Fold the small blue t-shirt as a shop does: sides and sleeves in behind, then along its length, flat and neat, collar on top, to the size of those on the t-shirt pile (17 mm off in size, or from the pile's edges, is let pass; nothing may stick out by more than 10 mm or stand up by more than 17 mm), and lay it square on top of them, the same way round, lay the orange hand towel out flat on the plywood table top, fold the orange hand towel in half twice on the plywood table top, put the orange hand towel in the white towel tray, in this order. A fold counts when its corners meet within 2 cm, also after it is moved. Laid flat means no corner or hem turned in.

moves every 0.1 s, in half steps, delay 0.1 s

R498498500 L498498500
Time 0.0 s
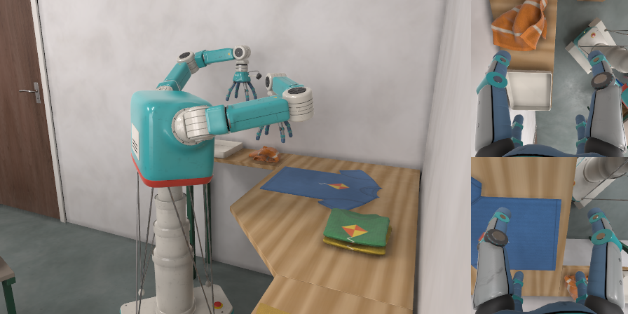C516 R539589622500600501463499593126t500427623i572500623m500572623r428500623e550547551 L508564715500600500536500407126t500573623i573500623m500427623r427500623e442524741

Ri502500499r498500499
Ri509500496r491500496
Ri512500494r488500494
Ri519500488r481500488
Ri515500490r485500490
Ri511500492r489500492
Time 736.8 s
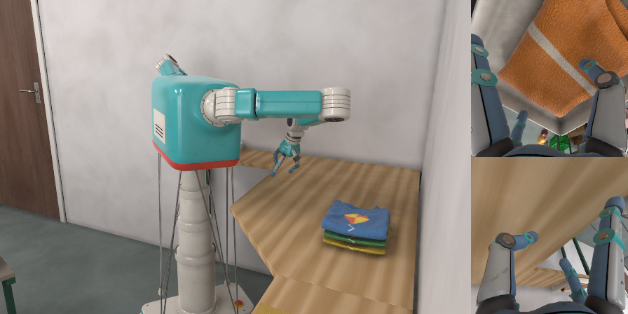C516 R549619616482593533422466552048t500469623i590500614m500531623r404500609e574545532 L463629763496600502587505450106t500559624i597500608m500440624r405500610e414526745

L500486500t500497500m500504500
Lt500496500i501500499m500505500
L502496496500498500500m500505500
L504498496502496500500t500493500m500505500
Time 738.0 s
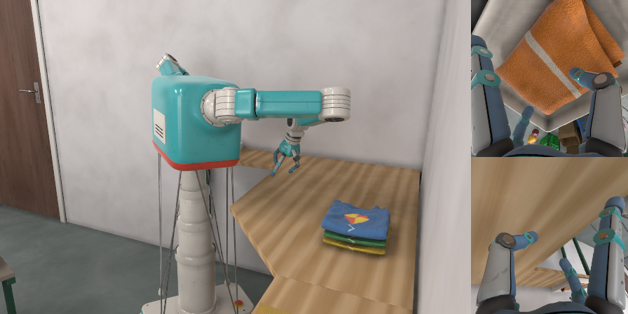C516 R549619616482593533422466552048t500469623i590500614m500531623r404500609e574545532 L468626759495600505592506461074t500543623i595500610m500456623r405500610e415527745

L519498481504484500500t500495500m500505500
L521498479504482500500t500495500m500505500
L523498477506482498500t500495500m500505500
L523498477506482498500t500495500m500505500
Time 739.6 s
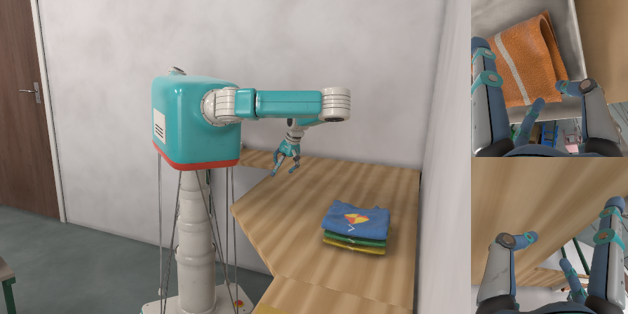C516 R549619616482593533422466552048t500469623i590500614m500531623r404500609e574544532 L483627745492599514600508502031t500523623i593500611m500478622r406500610e423543751

L500502502496484498500t500502500i502500498m500497500
L500506502494476498500i502500498m500498500
L502508502494472498500t500502500m500498500
L502508502494472498500i502500498
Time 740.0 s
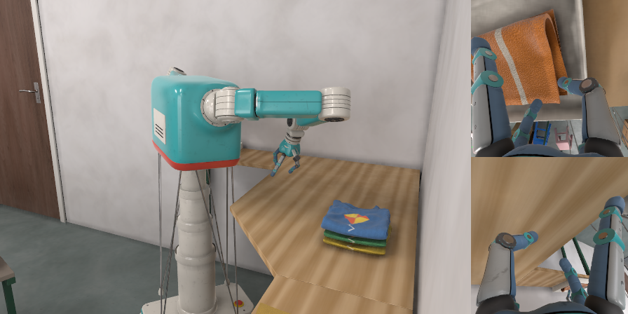C516 R549619616482593533422466552048t500469623i590500614m500531623r404500609e574544532 L484628745492599510599507513037t500525623i592500612m500475623r406500610e424543751

L502508504494474498500i502500498m500498500
L500508502494478498500t500501500i502500498m500499500
L500510502496482498500m500499500
L500510500498488500500m500499500
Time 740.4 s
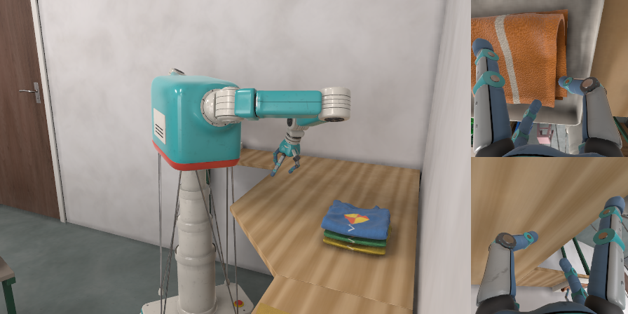C516 R549619616482593533422466552048t500469623i590500614m500531623r404500609e574544532 L484630746492600503594507533040t500527623i590500614m500473623r406500610e424545752

L500510500498494500500i504500497
L500510500
L498510500
L498512500i503500497
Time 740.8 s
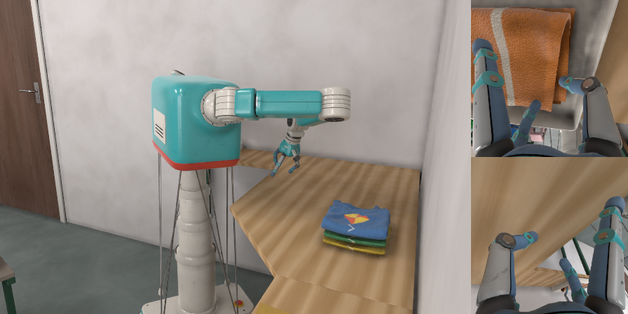C516 R549619616482593533422466552048t500469623i590500614m500531623r404500609e574544532 L485633746492600502592507538041t500527623i592500613m500473623r406500610e424547752

L498512500i503500497
L498510500i503500497
L500506500
Li503500497
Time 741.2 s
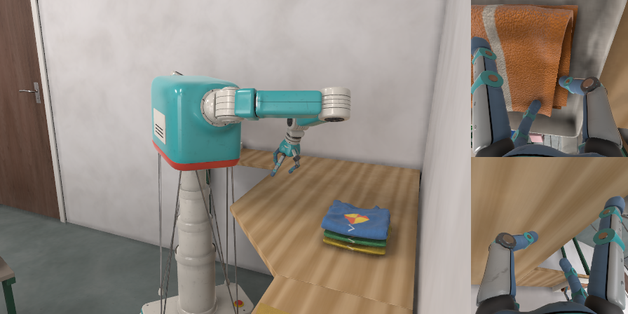C516 R549619616482593533422466552048t500469623i590500614m500531623r404500609e574544532 L484636746492600502592507537041t500527623i593500612m500472623r405500610e425549752

Lt500501500i503500497
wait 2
Lt500497499m500503499
L502498500t500492497i503500498m500511496r500500499
L504498500t500485494i501500500m500521491r502500502
L504498500500500502500t500479490i498500502m500529485r504500503
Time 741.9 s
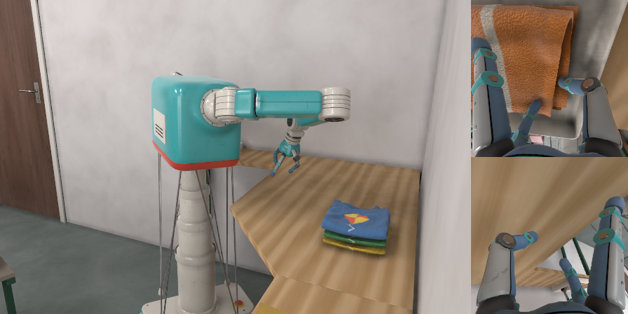C516 R549619616482593533422466552048t500469623i590500614m500531623r404500609e574544532 L485636746492600502592507537032t500522621i593500612m500477621r406500611e425549752

L504498500t500480489i495500504m500528483r505500504
Lt500486493i494500504m500518490r505500504
L502498500t500492497i495500504m500511495r506500504
L502498500t500494499i496500503m500507498r504500503
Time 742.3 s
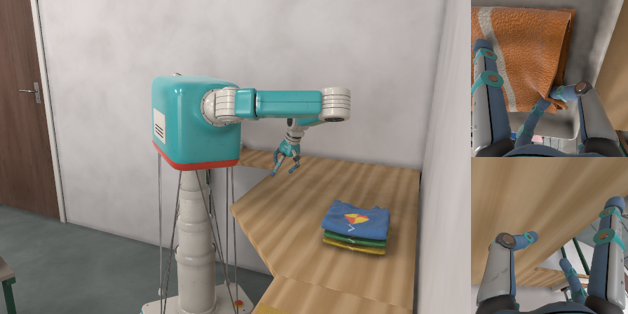C516 R549619616482593533422466552048t500469623i590500614m500531623r404500609e574544532 L486636746491600502592508537002t500509617i588500615m500494615r411500615e426550752

L502498500t500495499i495500503m500505499r503500502
Lt500495500i497500502m500503501r503500502
Lt500496500m500501502r502500501
Lt500498501i498500501m500499503
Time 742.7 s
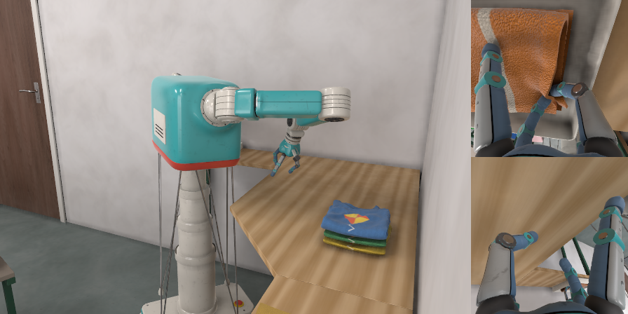C516 R549619616482593533422466552048t500469623i590500614m500531623r404500609e574544532 L486636746491600502592508537003t500510620i583500618m500494617r415500618e426550752

Li500500499m500499502r499500499
Lt500499500i502500498m500498502r499500499
Lt500500501i502500498m500498502r498500499
Li504500498m500497502r497500498
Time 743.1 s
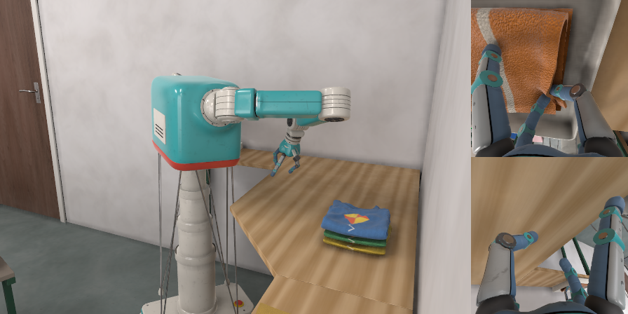C516 R549619616482593533422466552048t500469623i590500614m500531623r404500609e574544532 L486636746491600502592508537004t500510622i584500618m500492620r416500618e426550752

Lt500501500i504500498m500497502r496500497
L500496500t500503500i505500497m500495502r496500496
L502492500t500505501i507500495m500494502r493500494
L504490500t500513501i507500494m500486502r491500493
L504490498t500505501i506500495m500493502r495500496
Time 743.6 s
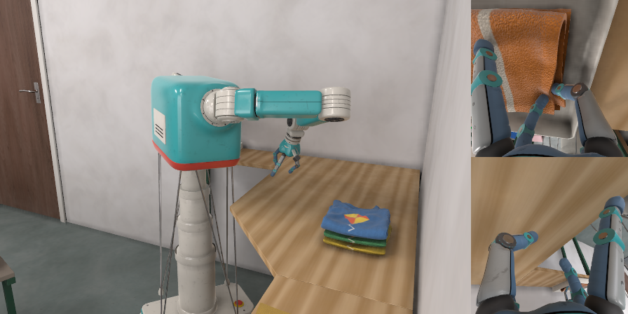C516 R549619616482593533422466552048t500469623i590500614m500531623r404500609e574544532 L487635746491600502592508537016t500515623i592500612m500486622r408500612e426550752

L504490496498500500500t500510500i504500496m500488501r497500498
L504488496t500503500m500496500r498500498
L502484498t500507500m500493500
L500480496t500503500m500497500
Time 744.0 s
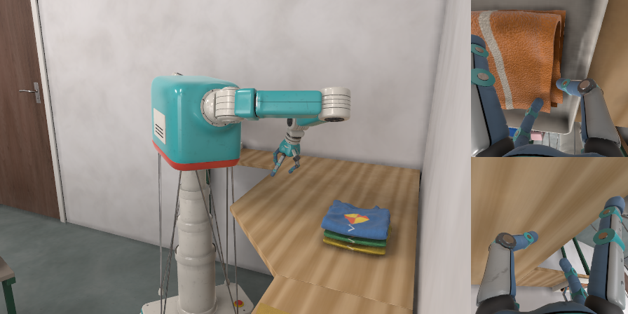C516 R549619616482593533422466552048t500469623i590500614m500531623r404500609e574544532 L488633746491600501592508537032t500523623i595500609m500478623r405500609e427550752

L498476496t500505500m500495500
L498472496
L496472496
L496476496
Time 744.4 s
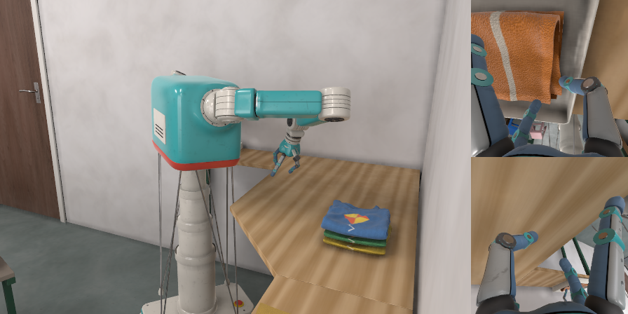C516 R549619616482593533422466552048t500469623i590500614m500531623r404500609e574544532 L487628745491600501592508537042t500528623i596500608m500473623r404500608e426546752

L496484498
hold
hold
hold
L500496500500508500500
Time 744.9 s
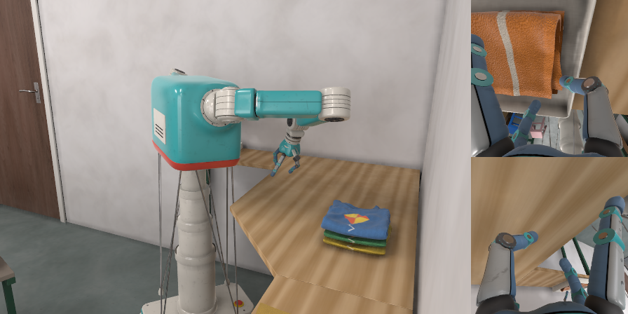C516 R549619616482593533422466552048t500469623i590500614m500531623r404500609e574544532 L487626745491600501592508537043t500528623i596500608m500472623r404500608e425545752

L500496500500516500500t500501500m500499500
L500494500498524500500
L500492500498532498500t500501500m500498500
L500492502498536498500t500501500
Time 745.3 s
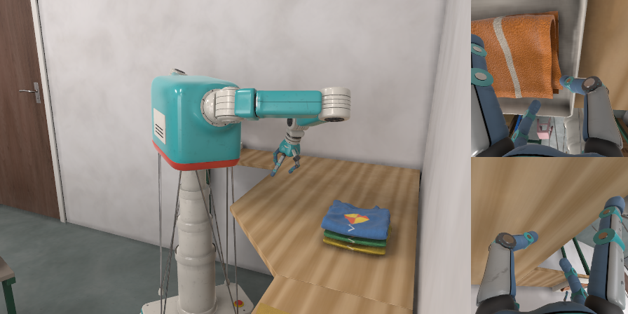C516 R549619616482593533422466552048t500469623i590500614m500531623r404500609e574544532 L487626745491600501596509527044t500529623i596500608m500472623r404500608e425545752

L500494500498536500500t500501500
L502494502498536500500t500501500m500499500
L502494502498534498500t500502500m500499500
L500494502498534498500m500499500
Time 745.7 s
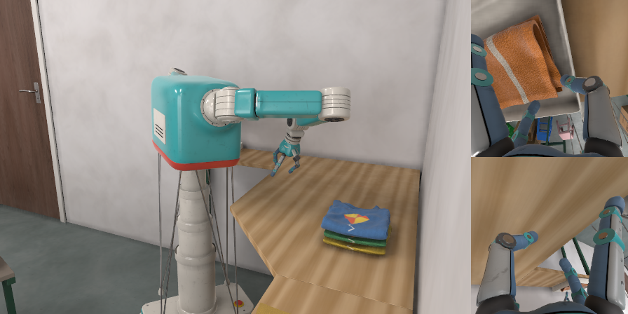C516 R549619616482593533422466552048t500469623i590500614m500531623r404500609e574544532 L488625745492600502600508500046t500530623i596500608m500470623r404500608e425544752

L500494502500536500500m500498500
L500494504500536500500
L500494502500534500500t500501500
L500496502500534500500
